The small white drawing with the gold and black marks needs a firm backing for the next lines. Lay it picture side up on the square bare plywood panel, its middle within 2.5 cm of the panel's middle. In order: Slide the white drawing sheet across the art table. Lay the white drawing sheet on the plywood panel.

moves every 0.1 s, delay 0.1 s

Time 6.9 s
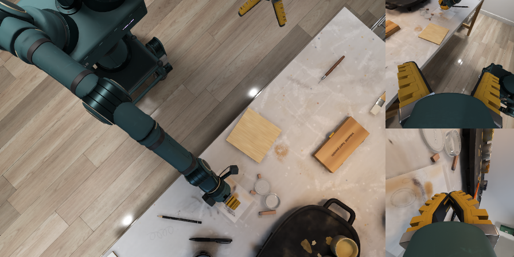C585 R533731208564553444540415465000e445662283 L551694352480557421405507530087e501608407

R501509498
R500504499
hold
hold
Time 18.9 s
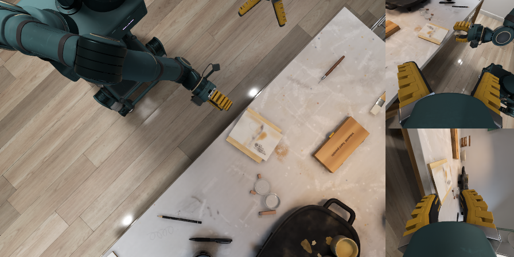C585 R525722292579528445523404484047e449637301 L551694352479557421405507530087e501608407

R497479502499501500513
R499485501
R500492501500500500500
R500497500
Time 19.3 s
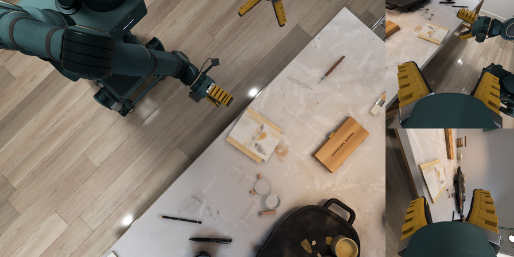C585 R524714293578527444522404484071e445629301 L551694352479557421405507530087e501608407

hold
hold
hold
hold
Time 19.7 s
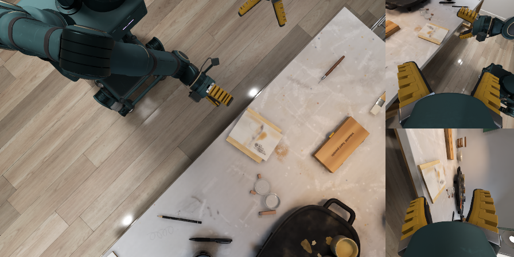C585 R524714293579528445523404484071e445629301 L551694352479557421405507530087e501608407

hold
hold
hold
hold
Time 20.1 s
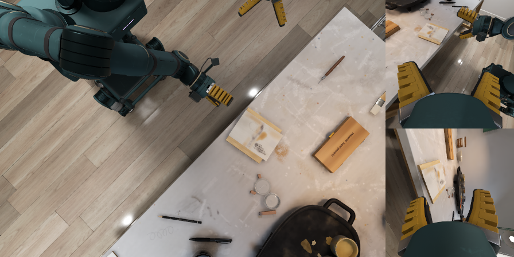C585 R524714293579528445523404484071e445629301 L551694352479557421405507530087e501608407

done
